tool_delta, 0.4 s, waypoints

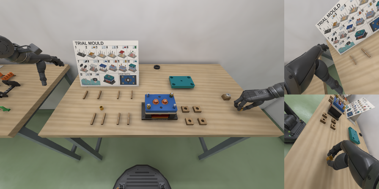R 561 491 339, 0 100 0, -97 0 26, 12, tips 14 32 125, 24 58 126, 6 60 125, -10 41 57, -22 41 52. L -441 324 429, 0 100 1, 1 1 -100, 96, tips 15 31 112, 21 -123 112, 4 -124 113, -13 -124 110, -29 -120 89. Base. Head 0 46. Camera 528, 0 74 67, 100 0 0

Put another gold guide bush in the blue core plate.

R529575459500500512488t503513497i498492497m500496498r499502498l500500500 L500500500t500500500i500500500m500499499r500500500l500500499 B500500500
